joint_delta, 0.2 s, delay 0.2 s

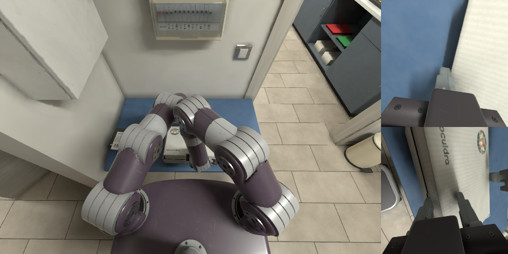R joints -40 50 36 113 17 -50 -65, 349 -9 101, 51 14 -85, 86 -3 51, 50. L joints -22 75 13 62 -1 18 -69, 555 -11 62, 21 -8 -97, -98 3 -21, 0. Torso joints 837. Base. Head 0 58. Camera 12 0 919, 53 0 -85, 0 -100 0

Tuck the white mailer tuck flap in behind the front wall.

R524486456498474654500505 L500499500501501501500501 B500500500
